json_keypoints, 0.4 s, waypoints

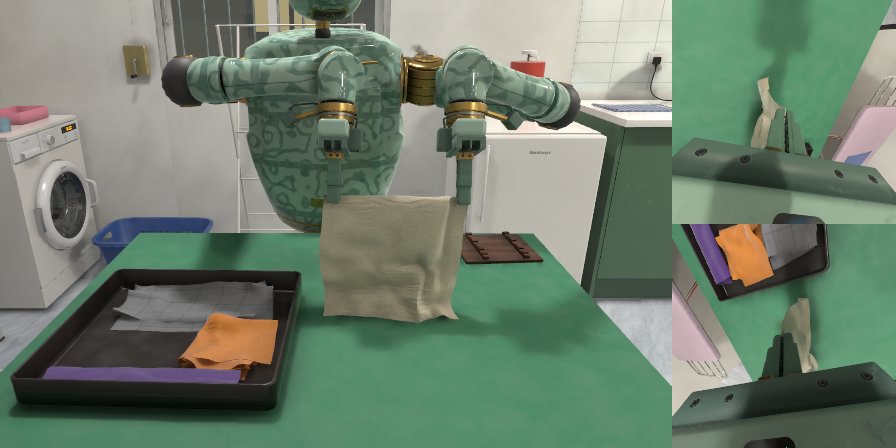R 529 55 212, 35 -1 -94, -94 1 -35, 2. L 530 271 214, 36 -1 -93, 93 -1 36, 2. Base. Camera 1360 115 479, -93 -6 -36, -7 100 -1
{"right": {"points": [486.7, 56.1, 324.8, 539.4, 54.4, 216.4, 518.7, 54.6, 208.6]}, "left": {"points": [486.9, 271.6, 326.0, 540.1, 270.5, 217.8, 519.4, 270.7, 210.0]}, "base": [0.0, 0.0, 0.000]}

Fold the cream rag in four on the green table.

{"right": {"points": [462.7, 57.2, 303.7, 511.4, 55.2, 193.6, 492.5, 55.3, 187.1]}, "left": {"points": [462.2, 271.8, 304.7, 512.2, 271.1, 195.2, 493.4, 271.2, 188.4]}, "base": [0.2, 0.0, 0.000]}
